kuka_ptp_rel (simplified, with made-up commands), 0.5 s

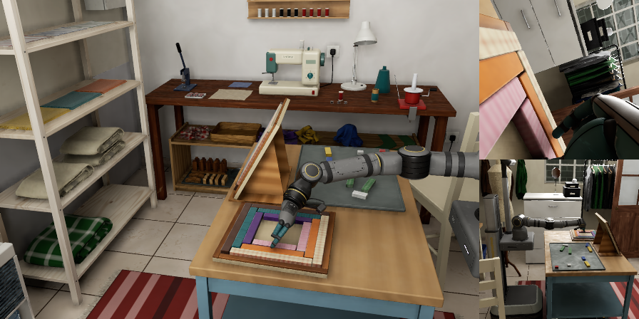R joints 16 95 91 43 -44 45 -86, 670 223 33, 43 27 -86, 6 94 33, 18, tips 14 17 105, 13 59 105, 5 37 55. Torso joints 469. Base. Camera 539 1178 702, 21 -89 -40, -98 -21 -3

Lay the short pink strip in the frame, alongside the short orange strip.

PTP_REL {A1 1.00, A2 0.09, A3 0.32, A4 0.89, A5 0.14, A6 0.18, A7 -1.00}
GRIP(16.1)
SET_thumb({thumb_x -0.7, thumb_y 1.1, thumb_z 0.2})
SET_middle({middle_x 0.0, middle_y -1.2, middle_z 0.4})
